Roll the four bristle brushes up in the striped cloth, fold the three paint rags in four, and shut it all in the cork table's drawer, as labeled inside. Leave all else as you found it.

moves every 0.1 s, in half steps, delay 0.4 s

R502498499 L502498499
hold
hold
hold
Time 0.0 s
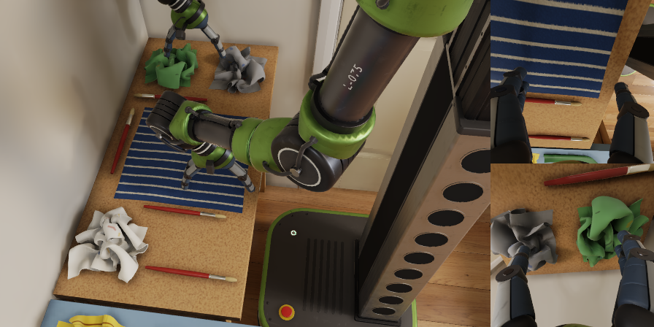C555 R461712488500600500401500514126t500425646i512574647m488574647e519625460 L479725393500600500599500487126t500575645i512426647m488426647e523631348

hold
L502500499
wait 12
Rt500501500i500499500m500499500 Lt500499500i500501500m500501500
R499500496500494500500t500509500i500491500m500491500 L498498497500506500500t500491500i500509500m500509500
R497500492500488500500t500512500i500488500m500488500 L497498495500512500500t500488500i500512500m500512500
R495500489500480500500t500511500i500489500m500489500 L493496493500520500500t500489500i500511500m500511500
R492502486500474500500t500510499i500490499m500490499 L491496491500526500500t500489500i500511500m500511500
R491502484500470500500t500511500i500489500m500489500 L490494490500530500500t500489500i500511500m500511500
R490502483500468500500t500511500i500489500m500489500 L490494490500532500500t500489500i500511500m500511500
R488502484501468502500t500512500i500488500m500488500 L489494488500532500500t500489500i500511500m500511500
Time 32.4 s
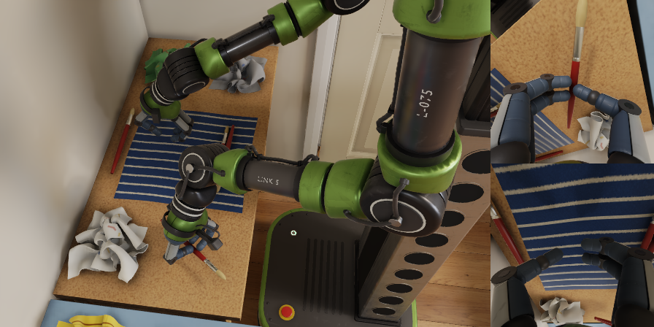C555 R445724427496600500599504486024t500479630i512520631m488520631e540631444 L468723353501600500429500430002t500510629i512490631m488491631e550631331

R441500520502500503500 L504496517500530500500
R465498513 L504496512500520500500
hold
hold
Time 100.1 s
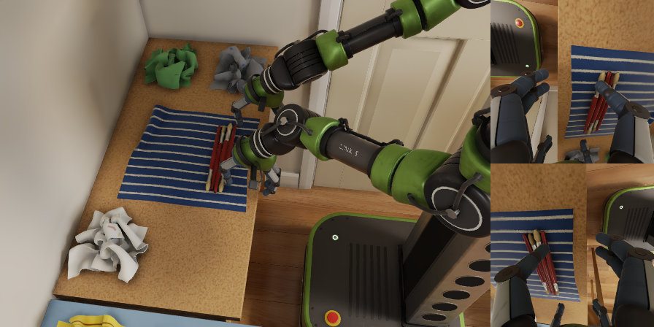C555 R502724434486599502598514487070t500456646i512543646m488543647e602631446 L496723392486599502402486513070t500544646i512457647m488457647e572632331

hold
hold
hold
R502498499 L502498499
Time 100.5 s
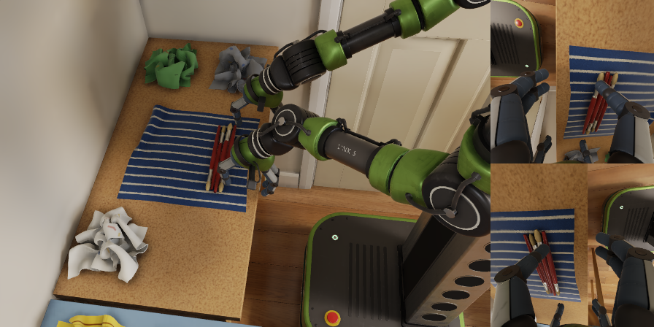C555 R501724435486599502598514487070t500456646i512543646m488543647e601631445 L495724392486599502402486513070t500544646i512457647m488457647e572632331

Re506508501 Le504510495
Re508516501 Le507518493
Re514526502 L502498499e509528491
Re517532503 Le511536487
Re518538505 Le511542487
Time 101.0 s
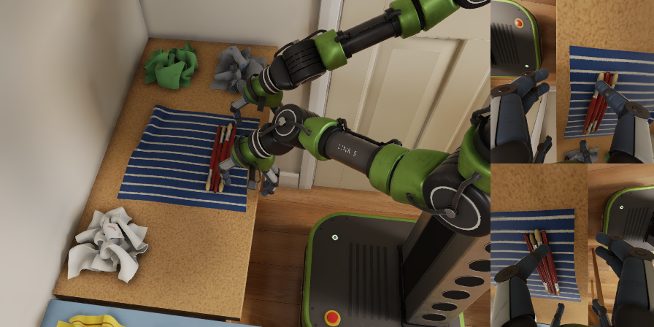C555 R501723435486599502598514487070t500456646i512543646m488543647e601631445 L495724392486599502402486513070t500544646i512457647m488457647e572632331

Re520544503 Le512548486
R500496500e520548503 Le512550486
Re520550503 Le512552486
Re517550503 Le511554487
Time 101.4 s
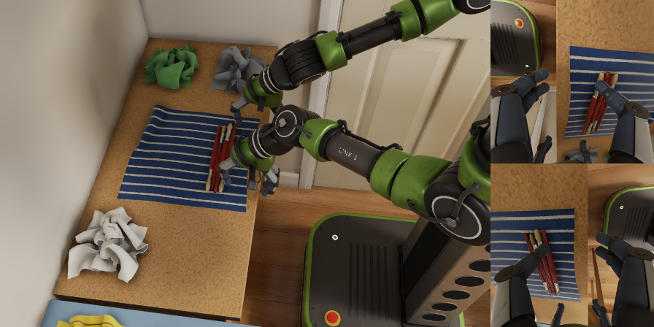C555 R501724435486599502598514487070t500456646i512543646m488543647e603634446 L495723392486599502402486513070t500544646i512457647m488457647e573636330

Re515550504 Le509554489
R502500499e514548502 Le509550491
Re511544502 Le507546493
Re508538501 Le505540494
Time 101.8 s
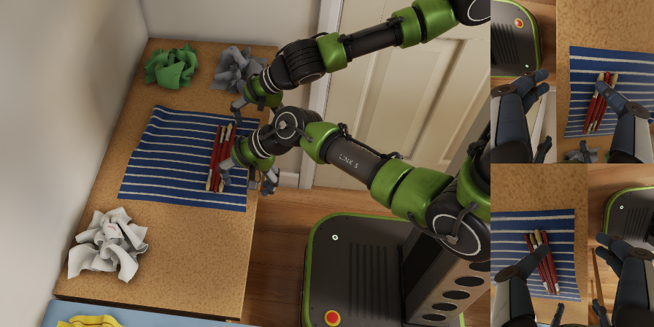C555 R501723435486599502598514487070t500456646i512543646m488543647e606641446 L495723392486599502402486513070t500544646i512457647m488457647e575644328

Re506532501 L500500500e502532496
Le502524499
hold
hold
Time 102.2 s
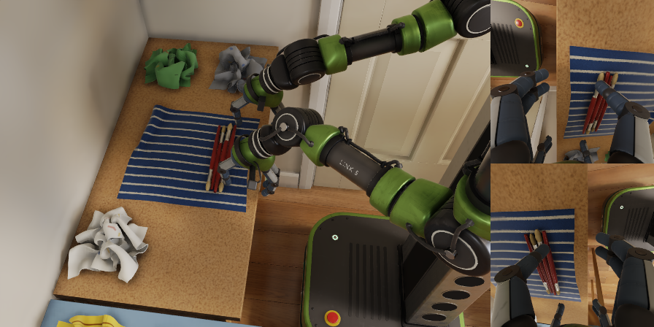C555 R501723435486599502598514487070t500456646i512543646m488543647e609651447 L495723392486599502402486513070t500544646i512457647m488457647e577653326

hold
R502502499 L503502500
R503506500500500507500 L504506499500500507500
R504512499502500516500 L506512501502500516500
